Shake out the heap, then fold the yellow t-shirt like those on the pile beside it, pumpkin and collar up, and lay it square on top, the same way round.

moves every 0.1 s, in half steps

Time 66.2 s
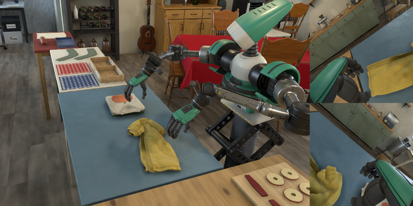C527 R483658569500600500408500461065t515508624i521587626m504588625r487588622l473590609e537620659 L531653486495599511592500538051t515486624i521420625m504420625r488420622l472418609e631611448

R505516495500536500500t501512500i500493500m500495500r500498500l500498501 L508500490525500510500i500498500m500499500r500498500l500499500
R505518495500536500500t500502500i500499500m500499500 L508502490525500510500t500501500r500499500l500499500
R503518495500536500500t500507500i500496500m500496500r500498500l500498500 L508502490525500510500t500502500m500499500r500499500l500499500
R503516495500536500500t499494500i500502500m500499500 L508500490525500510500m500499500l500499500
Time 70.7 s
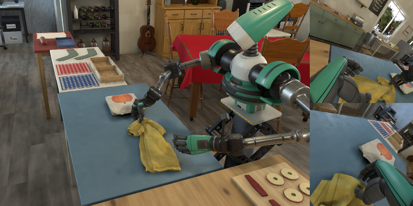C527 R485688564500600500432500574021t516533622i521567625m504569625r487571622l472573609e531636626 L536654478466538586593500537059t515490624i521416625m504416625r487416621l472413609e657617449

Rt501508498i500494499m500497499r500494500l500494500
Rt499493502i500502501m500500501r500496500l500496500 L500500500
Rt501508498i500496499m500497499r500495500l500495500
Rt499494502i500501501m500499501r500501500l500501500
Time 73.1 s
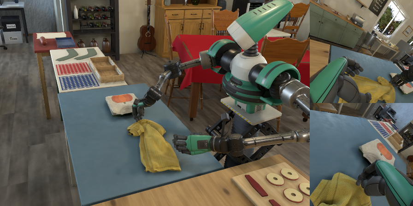C527 R485688564500600500432500574000t514563613i521547621m504553622r487553622l472555609e531636626 L536654478466538586593500537059t515490624i521416625m504416625r487416621l472413609e657617449

Rt501481512r500494500l500495500
Ri499503503m500499502l501495500
R500496500t501485509i499498501m500496501
R501484498500498500500t501485508i499496500m500495500
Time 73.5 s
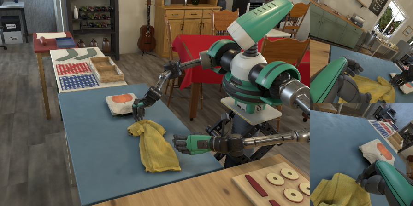C527 R485688564500600500432500574000t513561618i522555627m503552627r487547622l473549609e531636626 L536654478466538586593500537059t515490624i521416625m504416625r487416621l472413609e657617449

R502470493500494500500t502487506i499493498
R504456491500492500500t503503499i497483494m502491496
R505448488500488500500t505518490i496475489m502487493
R507444488500484500500t507526482i495471485m502485491
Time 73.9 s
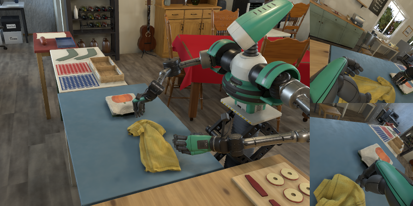C527 R486678562500600500427500569000t515560619i523553626m505550626r487547622l473549609e530633626 L536654478466538586593500537059t515490624i521416625m504416625r487416621l472413609e657617449

R509442485502482501500t506526482
R509444481503478503500t499483506i498498499m498501499r500504500l500504500
R511444479503474503500t500481507i499500499e492470502
R513446480503472503500t500482507i499500498r500503500
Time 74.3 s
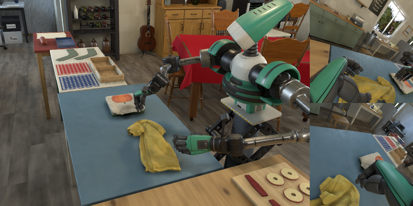C527 R488667559497600502417497556000t514559620i523552625m503550625r487551622l473552609e529628627 L536654478466538586593499537059t515490624i521416625m504416625r487416621l472413609e657617449

R511448480503474503500t500483506i500499498
R510456483501480504500t499483506m500501500
R507466488501486502500
R504482493500492500500i501500501
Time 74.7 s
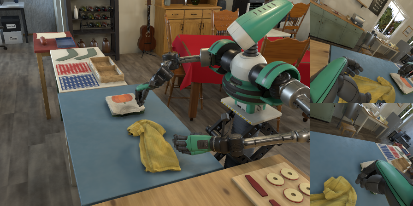C527 R490659555495600502410495544000t514559620i523551624m503550625r487551622l473553609e528624627 L536654478466538586593500537059t515490624i521416625m504416625r487416621l472413609e657617449

Rt498483505i501501501m500501500
hold
hold
Rt497487504i501499500m500501500
Rt497488503
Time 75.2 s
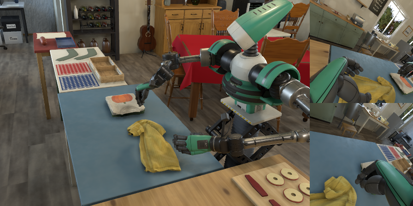C527 R490659555495600502410495543000t514558620i524550625m503550625r487551622l473553609e528624627 L536654478466538586593500537059t515490624i521416625m504416625r487416621l472413609e657617449

Rm500501500
hold
Rm499501500
R496504501499502498500t496488504i501502501m499502501r500501500l500501500
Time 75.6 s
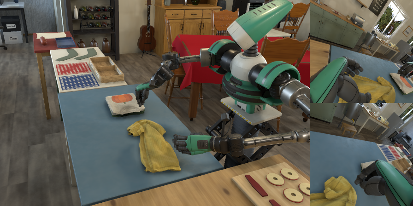C527 R490659555496600502410495544000t514556619i525549624m503549624r487551622l473553609e528624627 L536654478466538586593500537059t515490624i521416625m504416625r487416621l472413609e657617449

R491514504497504497500t496486505i502505502m499504501l500502500
R485524506496506491500t496479505i501509501m499508501r500507500l500506500
R482532509493508487500t496476505i502512501m499512502r500509500l500509500
R479536508492510484500t496483503i500506500m500507501r500505500l500505500
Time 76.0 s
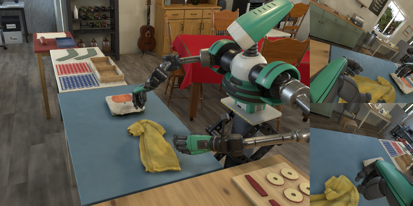C527 R487663556501600499412502547002t511540623i526557626m502556625r487557622l473559609e528626627 L536654478466538586593500537059t515490624i521416625m504416625r487416621l472413609e657617449

R477540508490512484500t500492501i500505500m500505500r500504500l500504500
R477540508490512486500t502496500i497503500m501504500r500504500l500504500
R479542508493510487500t502491500i498508500m501510500r500509500l500509500e502510501
R481542507493508487500t502487500i498512500m501513500r501510500l500513500
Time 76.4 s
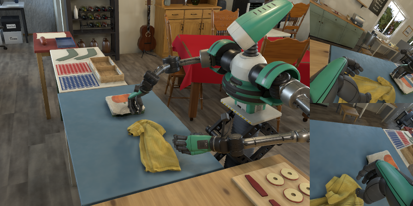C527 R483672557512599492417514554018t512530624i524563626m503563626r487563622l473565609e529629627 L536654478466538586593500537059t515490624i521416625m504416625r487416621l472413609e657617449

R481542507491506490500t501487500i498514500m501513500r500511500l500512500
R483542505491506490500t501491500r500510500l500509500
R485542504493506489500t501496500i498504500
R488542503494504493500
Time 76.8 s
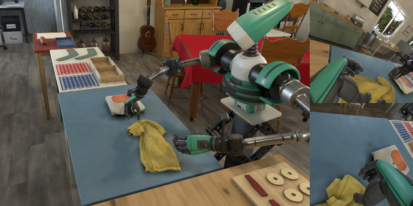C527 R480681558520597486421525556044t513517624i522577626m504576626r487576622l472579609e530632627 L536654478466538586593500537059t515490624i521416625m504416625r487416621l472413609e657617449

R493544504497502497500
R497538503
R500532500t501500501i499500500
R500520500
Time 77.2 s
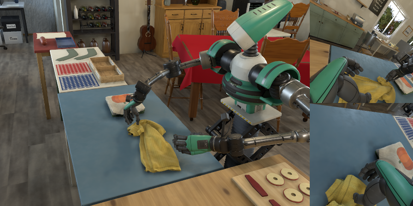C527 R479689558521597485422526556044t514517624i521576626m504576626r487577622l472579609e531635627 L536654478466538586593500537059t515490624i521416625m504416625r487416621l472413609e657617449

R500508500
Rt501500500
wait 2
R500502500
R500504500
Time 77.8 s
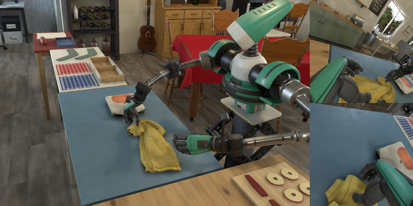C527 R479690558521597485422526556044t515517625i521576626m504576626r487577622l472579609e531636626 L536654478466538586593500537059t515490624i521416625m504416625r487416621l472413609e657617449

R502506499
R502506499
R500506500
R500506500
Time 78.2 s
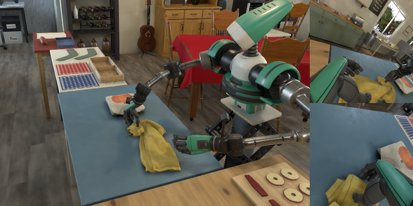C527 R479691558521597485422526557044t515517625i521576626m504576626r487577622l472579609e531636626 L536654478466538586593500537059t515490624i521416625m504416625r487416621l472413609e657617449

R500506500
R502506499
R500506500
R500506500
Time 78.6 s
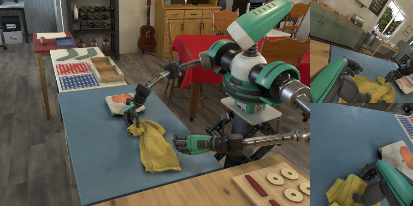C527 R479693558521597485422526556044t515517625i521576626m504576626r487577622l472579609e531637626 L536654478466538586593500537059t515490624i521416625m504416625r487416621l472413609e657617449

R500504500
R502504499
R500506500
R500508500
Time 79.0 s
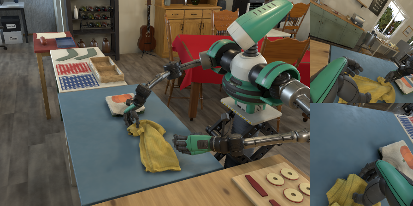C527 R479693558521597485422526557044t515517625i521576626m504576626r487577622l472579609e531637626 L536654478466538586593500537059t515490624i521416625m504416625r487416621l472413609e657617449

R500498500
R502498499i501501500
hold
hold
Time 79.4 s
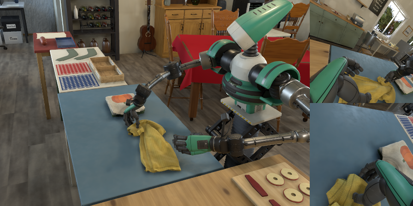C527 R479693558521597485422526557044t515517625i521576625m504576626r487577622l472579609e531637626 L536654478466538586593500537059t515490624i521416625m504416625r487416621l472413609e657617449

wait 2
Rt500503500i499499500m500499500r500496500l500496500
Rt500509498i499496499m500497499r500494500l500494500
R500500500t500504500i500496500m500496500r500496500l500497500
Rt500505500i500497500m500498500r500496500l500496500
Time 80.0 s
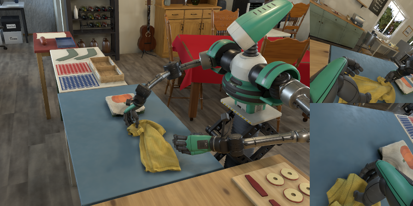C527 R479693558521597485422526557035t515523624i521573625m504574625r487572622l472574609e531637626 L536654478466538586593500537059t515490624i521416625m504416625r487416621l472413609e657617449

Rt501510498i500494499m500497499r500497500l500497500
Rt501519495i500490498m501494498r500496500l500495500
R501500502t501517495i500490498m501493499r500496500l500496500
Rt501511497l500497500
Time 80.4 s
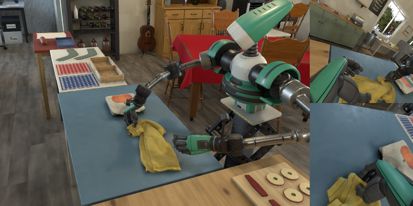C527 R479693558521597485422526556012t516538620i521564623m504568624r487568622l472569609e531637626 L536654478466538586593500537059t515490624i521416625m504416625r487416621l472413609e657617449

R500502500t501506499i500495500m500496500r500496500l500497500
Rt500503500m500497500r500496500l500496500
Rt500503500i500496500m500496500r500496500l500496500
Rm500496500r500496500l500496500
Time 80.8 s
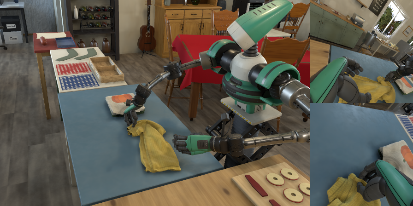C527 R479694558521597485422526556003t517543620i521560624m504564624r487564622l472566609e532638626 L536654478466538586593500537059t515490624i521416625m504416625r487416621l472413609e657617449

Rt500505499i500496499m500496499r500496500l500496500
R501500502t500504499i500496499r500496500l500496500
R500502500t500506498i500494498m500497499
Rt500506498r500498500
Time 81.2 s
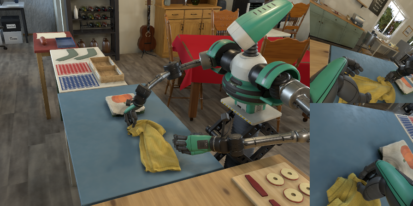C527 R479694558521597485422526557000t517544620i521559624m504560624r487559622l472561609e532638626 L536654478466538586593500537059t515490624i521416625m504416625r487416621l472413609e657617449

Rm500497500l501499500
Rt500507498i499493498r500499500
Rm500497499r500499500l500499500
Rt500506498m500497499r500499500l500499500
Rt500503499i500494499r500498500l500498500
Rt500507497i500492497m500496499
Rt500508497i500491497
Rt500509496m500496499l500499500
hold
Ri499491497r500499500
hold
Rt500510496
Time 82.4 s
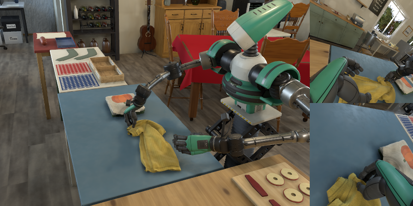C527 R479694558521597485422526557000t517544621i521559625m504558625r487554622l472557609e532638626 L536654478466538586593500537059t515490624i521416625m504416625r487416621l472413609e657617449

R502492499
R506476498503498503500i500490497l500499500
R509458496504496507500m500496498
R513444493506492509500
